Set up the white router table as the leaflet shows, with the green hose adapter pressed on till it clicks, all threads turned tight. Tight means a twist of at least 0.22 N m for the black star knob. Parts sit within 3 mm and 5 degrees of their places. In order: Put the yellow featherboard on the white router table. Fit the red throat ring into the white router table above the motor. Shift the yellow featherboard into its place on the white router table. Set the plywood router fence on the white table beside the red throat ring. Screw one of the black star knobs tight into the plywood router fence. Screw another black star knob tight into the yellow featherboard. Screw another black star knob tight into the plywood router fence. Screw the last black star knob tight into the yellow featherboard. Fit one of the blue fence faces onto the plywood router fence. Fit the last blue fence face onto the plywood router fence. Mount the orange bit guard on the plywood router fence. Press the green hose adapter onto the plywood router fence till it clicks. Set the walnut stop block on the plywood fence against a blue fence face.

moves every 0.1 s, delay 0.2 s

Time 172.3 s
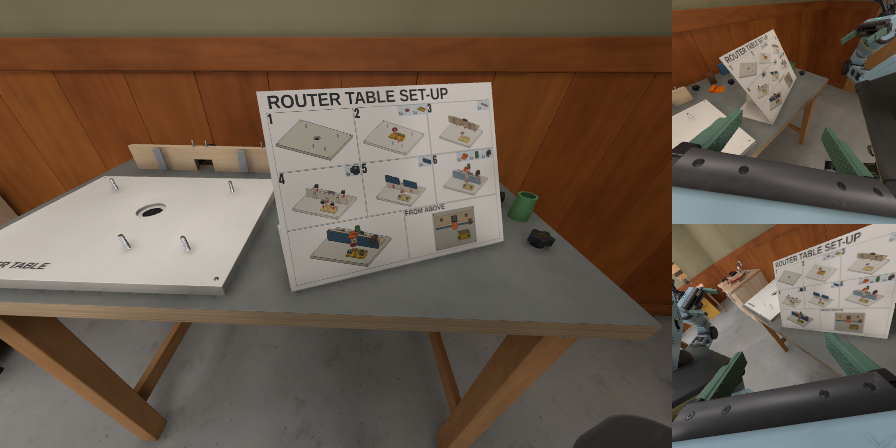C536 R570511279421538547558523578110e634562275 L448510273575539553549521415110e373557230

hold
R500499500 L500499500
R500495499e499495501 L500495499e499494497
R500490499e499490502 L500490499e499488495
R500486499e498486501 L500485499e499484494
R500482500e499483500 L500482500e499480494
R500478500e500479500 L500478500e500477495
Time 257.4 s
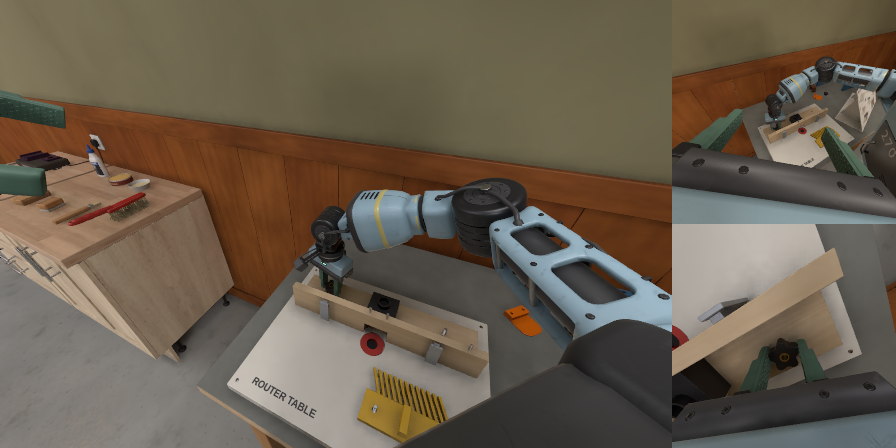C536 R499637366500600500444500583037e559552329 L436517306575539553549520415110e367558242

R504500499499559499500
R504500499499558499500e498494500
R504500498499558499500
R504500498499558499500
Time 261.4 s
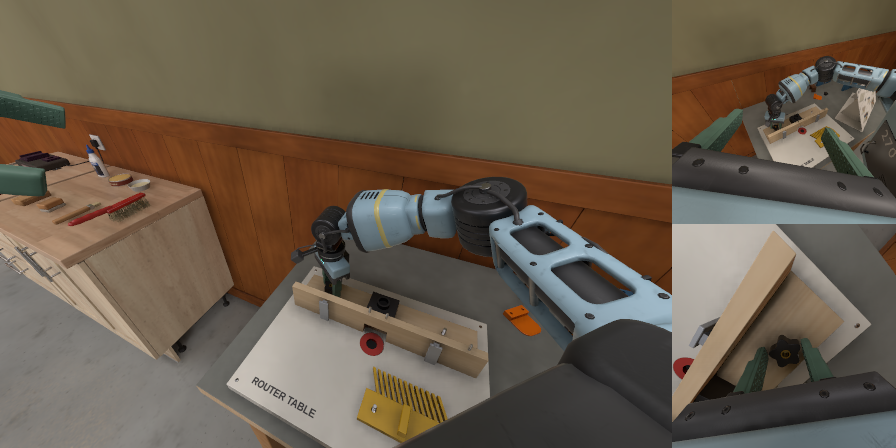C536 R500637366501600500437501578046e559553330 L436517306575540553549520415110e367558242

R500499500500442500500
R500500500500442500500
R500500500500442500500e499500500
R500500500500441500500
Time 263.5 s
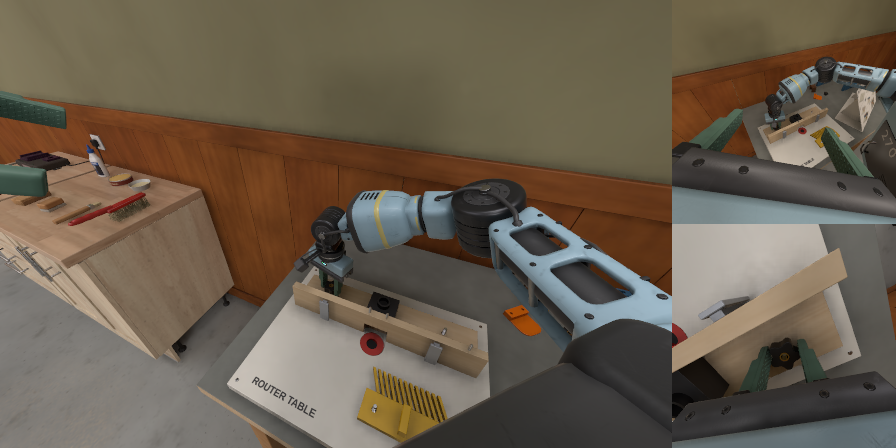C536 R499637366500600500442500581037e559553330 L436517306575539553549520415110e367558242

R504500499499559499500
R504500499499559499500e499495500
R505500498499559499500e499494500
R505501498499559499500e500495500
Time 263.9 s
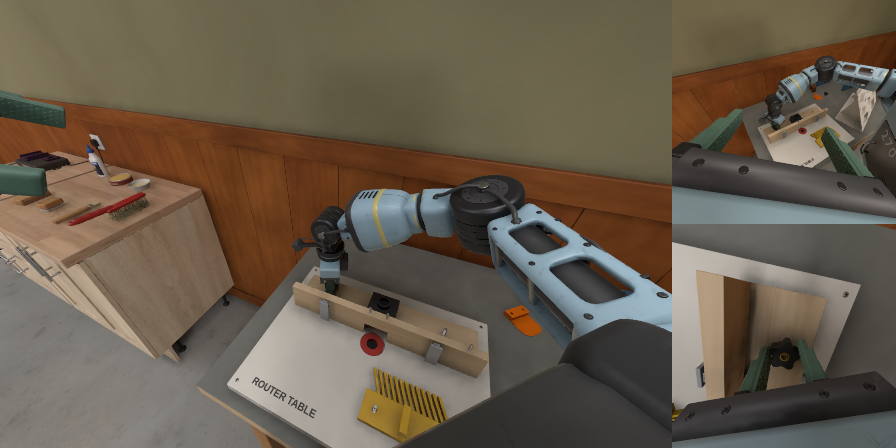C536 R499637367500600500525500597037e558551329 L436517306575540553549520415110e367558242

R504501497499559499500e499496500
R504501497499558499500e499496500
R504501496499558500500e499496500
R503501496499559500500
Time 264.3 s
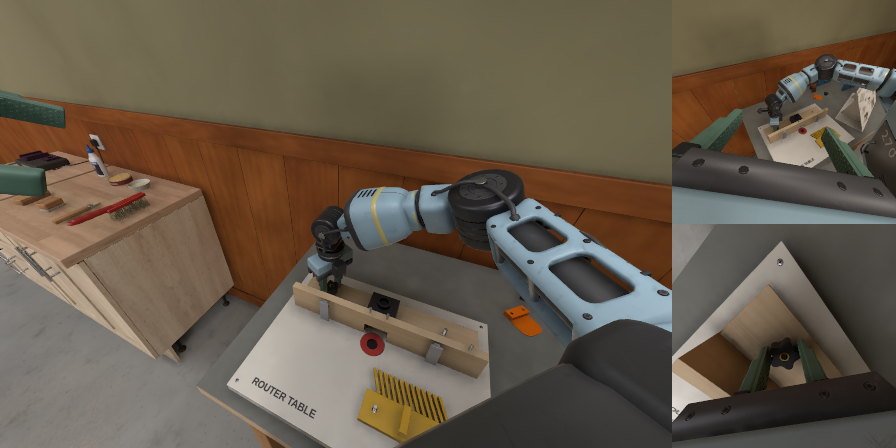C536 R499637367501600501591499541037e557549329 L436517306575540553549520415110e367558242

R503501496499559500500
R503501496499558500500
R502501496499558500500
R502501496499559500500
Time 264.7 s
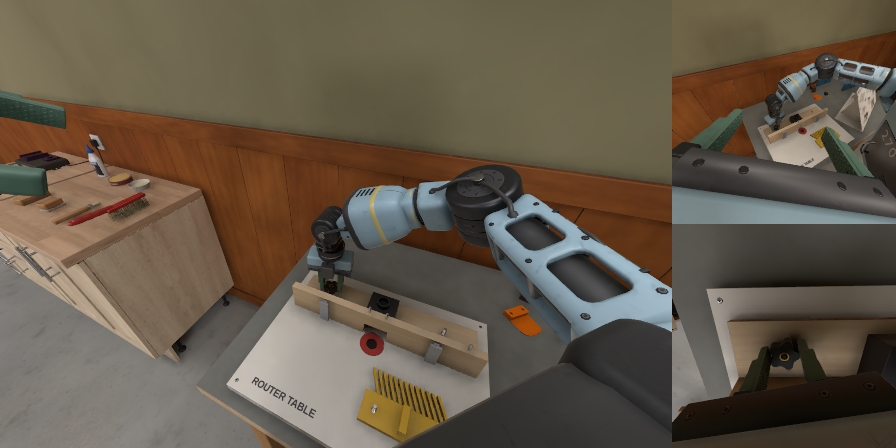C536 R499637367501600501590499456037e556547329 L436517306575540553549520415110e367558242

R501501497499559500500e497493500
R501501497499558500500
R501501498499554500500
R501501498500534500500
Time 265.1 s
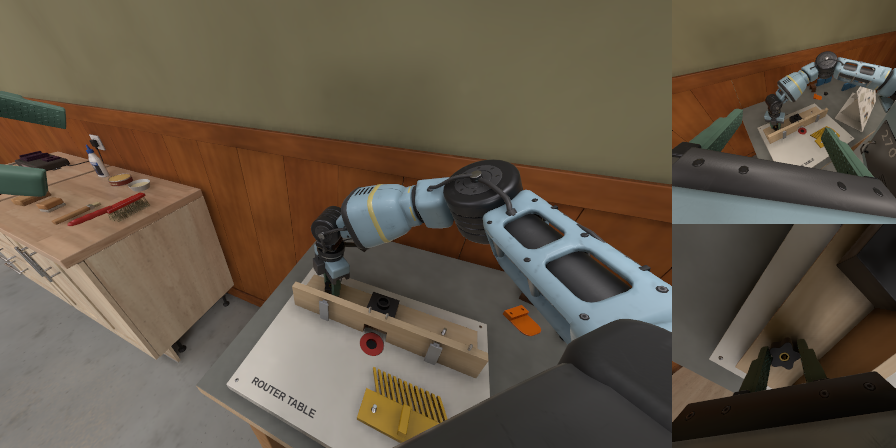C536 R500637366501600500511500401037e554545329 L436517305575540553549520415110e367558242

R501501499500512500500
hold
hold
R501501499499475500510
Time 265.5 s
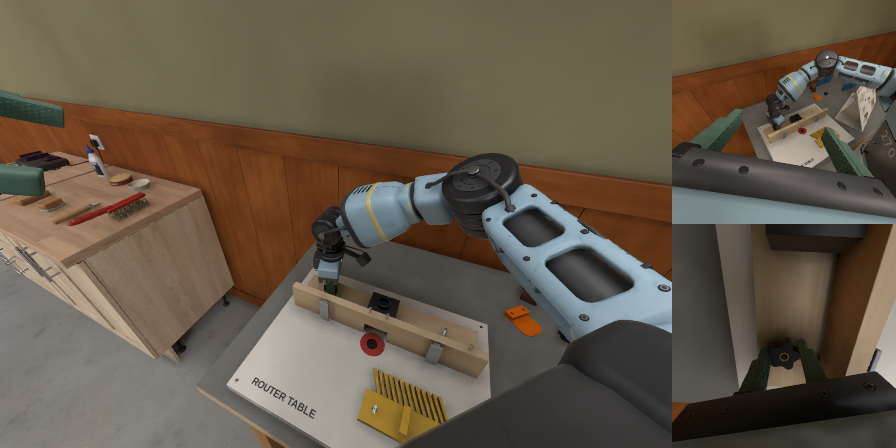C536 R500637366501600500481500402037e554544329 L436517305575540553549520415110e367558242

R501501499499450500500
R500501499500441501500
R499499500500441501500
R500499500500441500500e501503499
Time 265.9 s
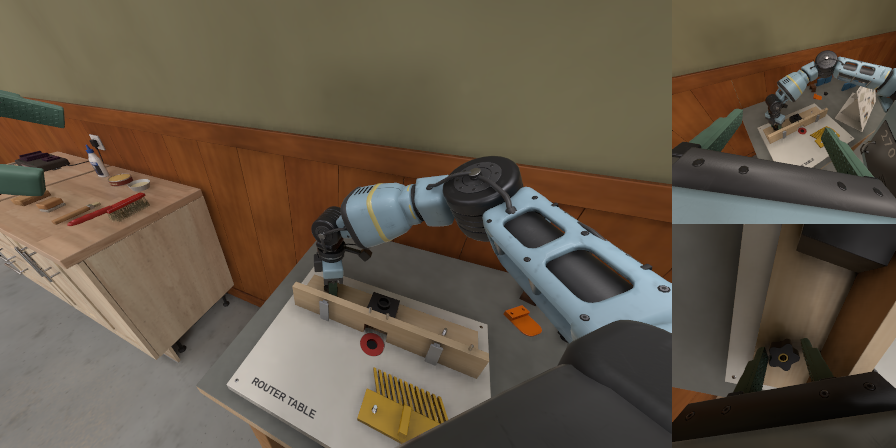C536 R500637366501600499528499404047e556546329 L436517305575540553549520415110e367558242

R500500500500442500500
R499500500500441500500
R500502500500441500500
R500500501500442501500
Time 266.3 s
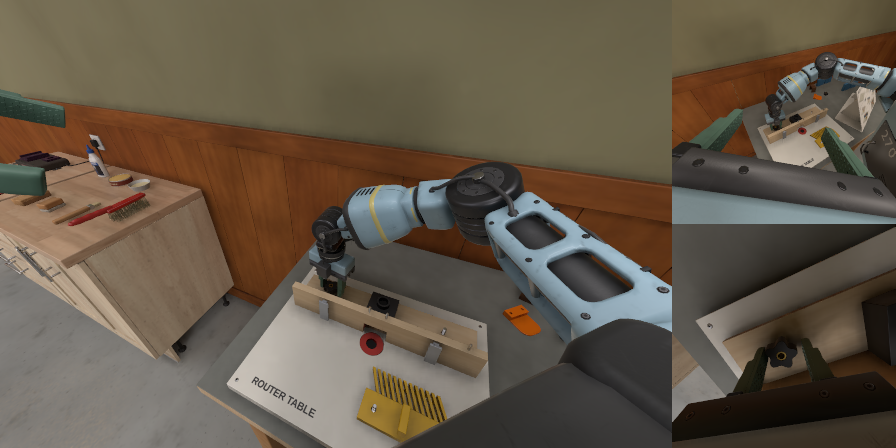C536 R499637367501600500592499461047e556548330 L436517306575539553549520415110e367558242

R500499500500441500500
R500500499500441500500e501501500
R500501500500441500500
R500500500500442500500
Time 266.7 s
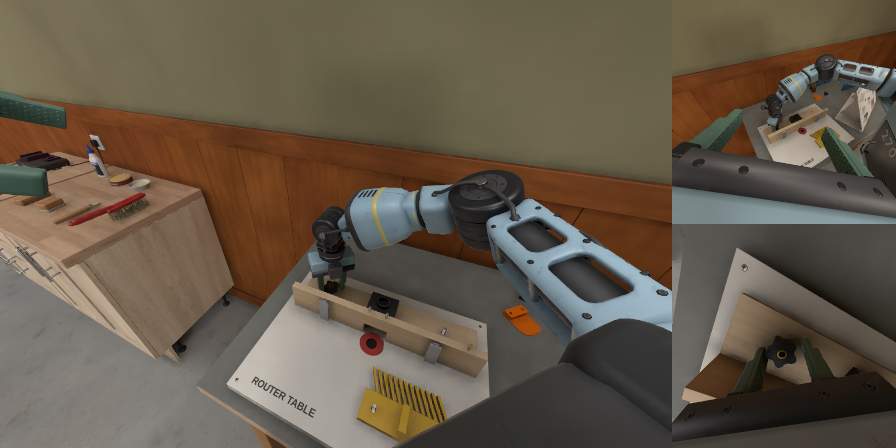C536 R500638366501600500588499547047e557550330 L436517306575540553549520415110e367558242

R500500500500441500500
R500500500500442501500
R500500500500442501500
R500500500500441500500e500501500
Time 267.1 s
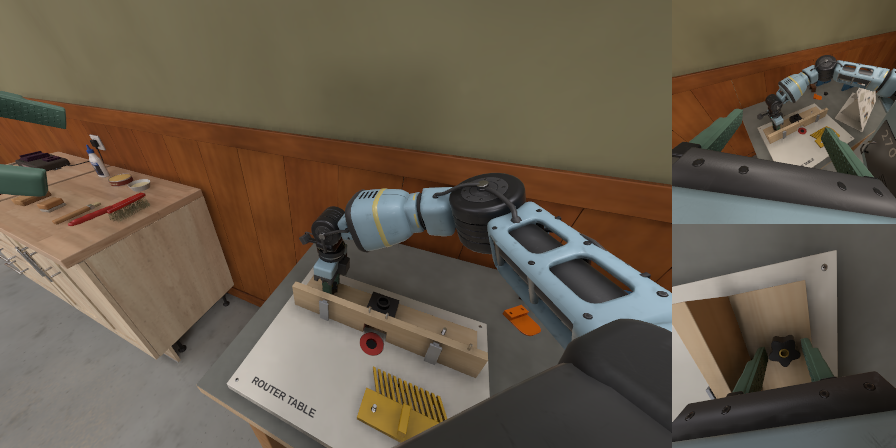C536 R500638366501600500519500598047e559552330 L436517306575540553549520415110e367558242

R500500500500442500500
R499500500500442500500
R500501500500442500500
R500500500500441500500
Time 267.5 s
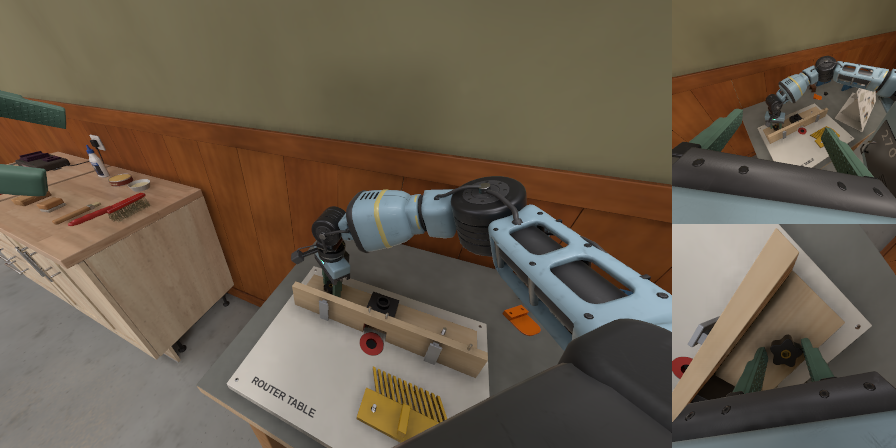C536 R500638366501600500437501577047e559553330 L436517306575540553549520415110e367558242

R500499500500441500500e500500500
R500500500500441500500
R500500500500442500500
R500500500500441500500
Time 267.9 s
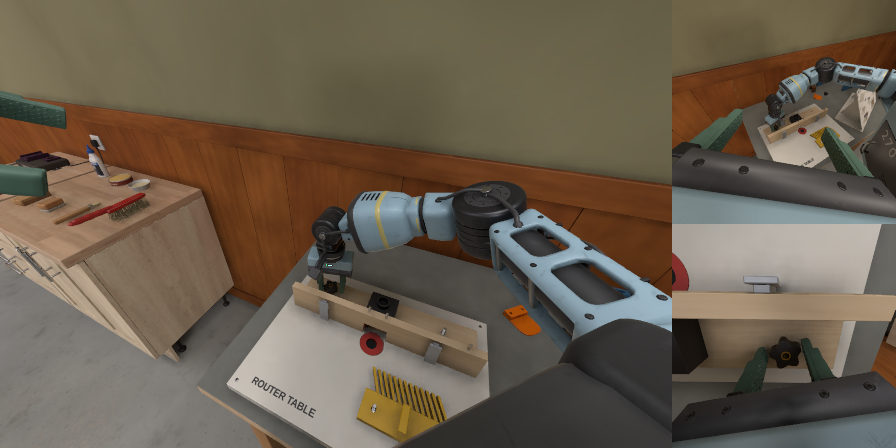C536 R500638366501600500400501500047e559554330 L436517306575540553549520415110e367558242

R500500500500445500500
R500500500500466500500
R500500500500488500500
hold
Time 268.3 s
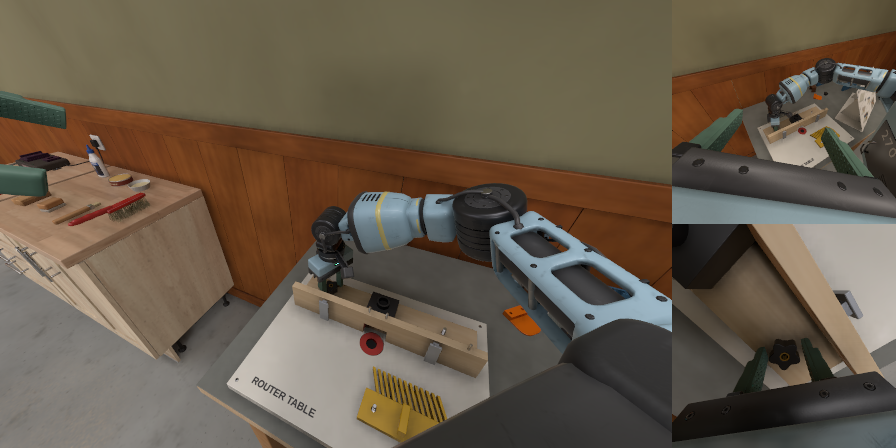C536 R500638366501600499432500427047e560555329 L436517306575540553549520415110e367558242

hold
R500500500500525500487e499496501
R500500500500549500500
R500500500500558500500
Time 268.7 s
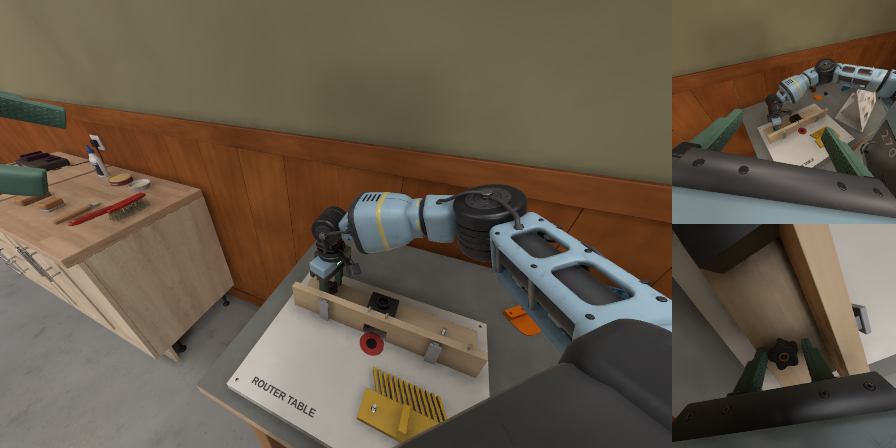C536 R500638366501600499431500427046e560555330 L436517306575540553549520415110e367558242

R500500501500559500500
R501500501500559500495
R501500501500559500500e498496500
R502500501500559500500
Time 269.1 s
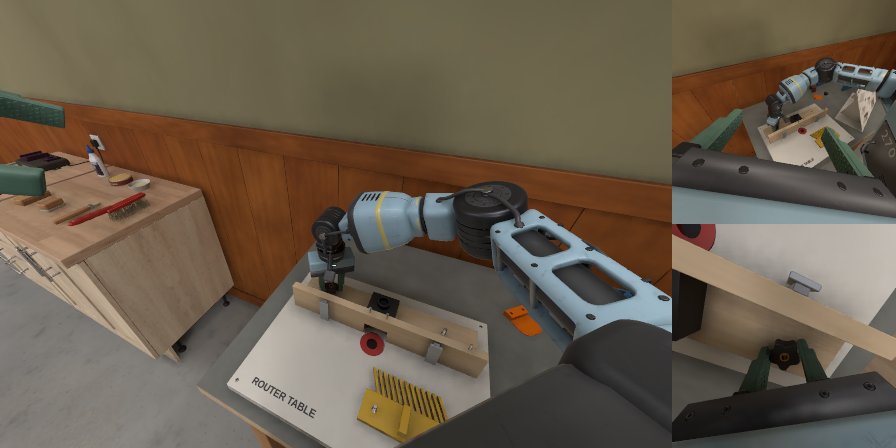C536 R499637366501600500400501505038e560554329 L436517306575539553549520415110e367558242

R503500501500559500500
R503500501500560500500
R504500500500559500500
R504500500499559499500e499495500
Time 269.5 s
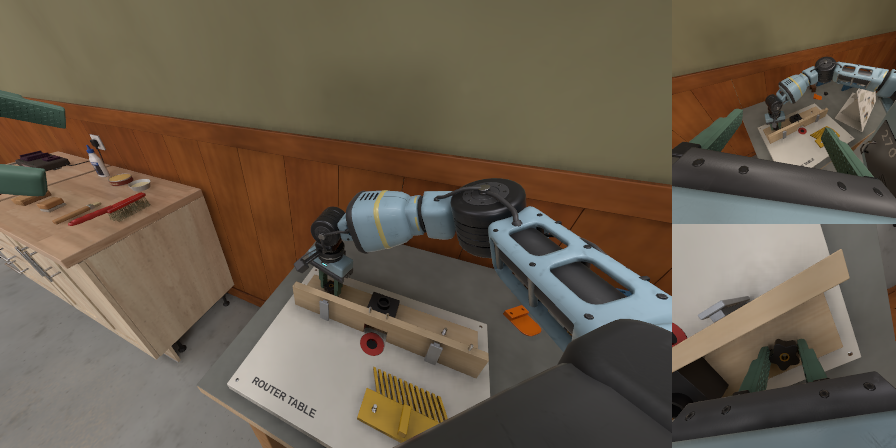C536 R499638366501600500441500581038e559553329 L436517306575539553549520415110e367558242

R505500499499559499500e498494500
R505500499499560499500e499495500
R505501498499560499500
R505501498499559499500
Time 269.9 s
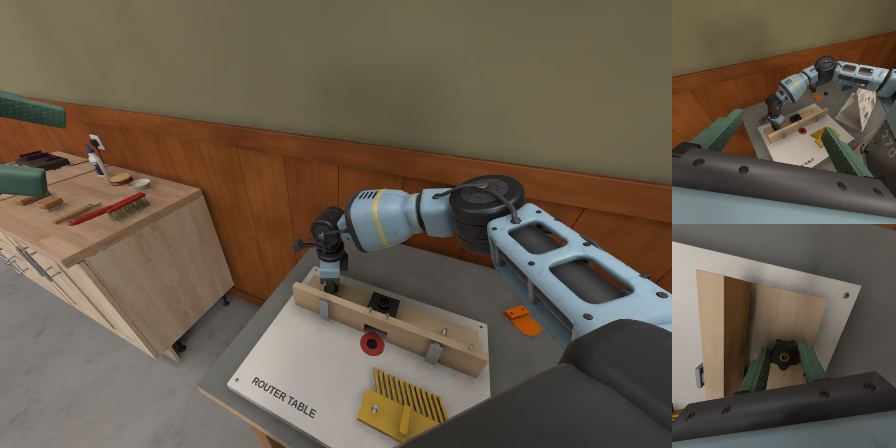C536 R499638367500600500525500597038e558551329 L436517306575539553549520415110e368558242

R505501497499558499500
R504501496498559499500
R504501496498559500500
R504501496499560500500e498494500
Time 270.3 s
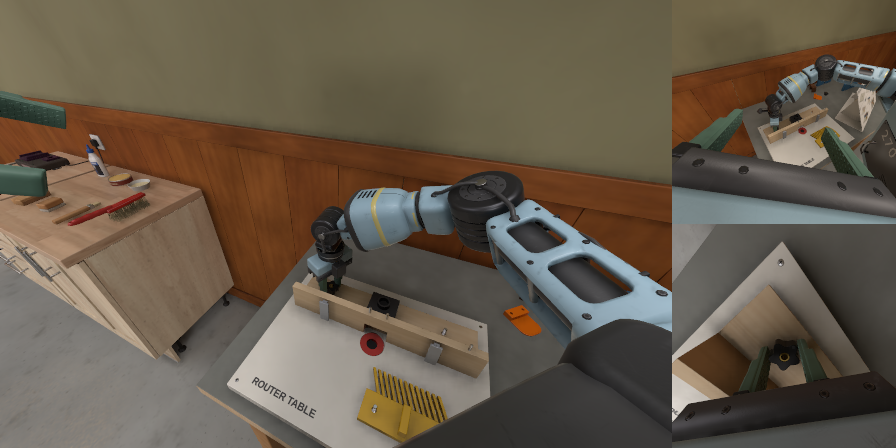C536 R499638367501600501591499542038e557550329 L436517306575540553549520415110e367558242

R503501496499558500500e497493500
R503501496499558500500
R502501496499558500500
R502501496499559500500
